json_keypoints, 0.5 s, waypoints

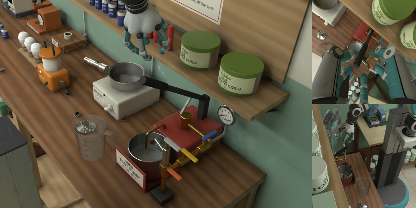R 70 -607 522, 0 -35 -94, -95 28 -11, 55, tips 0 -35 147, 34 -11 147, 21 29 147, -21 29 147, -34 -11 147. Camera -654 19 1076, 58 -53 -63, -64 -76 5
{"arm": {"points": [69.6, -565.2, 634.5, 106.0, -617.2, 526.0, 34.3, -596.3, 517.9], "thumb": [0.0, -34.9, 146.9], "index": [33.9, -10.9, 146.5], "middle": [21.1, 29.0, 146.5], "ring": [-21.2, 28.9, 146.5], "little": [-33.9, -10.8, 146.5]}}

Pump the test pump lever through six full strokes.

{"arm": {"points": [63.6, -601.4, 565.2, 84.3, -651.8, 456.1, 42.8, -639.5, 451.2], "thumb": [0.0, -20.6, 145.0], "index": [20.5, -7.1, 144.8], "middle": [12.3, 16.9, 144.8], "ring": [-12.3, 17.9, 144.8], "little": [-20.5, -6.2, 144.8]}}
